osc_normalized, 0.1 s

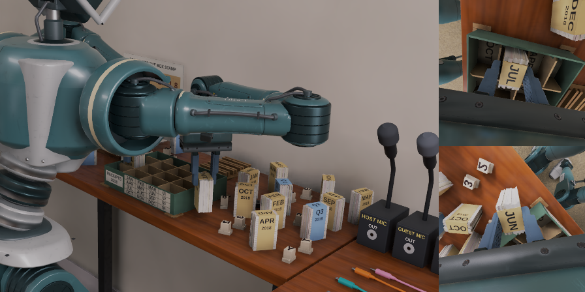R 290 -190 904, 0 0 -100, -84 55 -1, 31. L 326 100 875, 0 1 -100, 100 0 0, 37. Base. Camera -620 -1021 1377, 72 63 -30, 67 -74 5

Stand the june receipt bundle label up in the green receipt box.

[0.001, 0.002, 0.121, -0.001, 0.000, -0.008, 0.60, 0.000, 0.000, 0.030, 0.000, 0.000, 0.000, 0.33, 0.000, 0.000, 0.000]
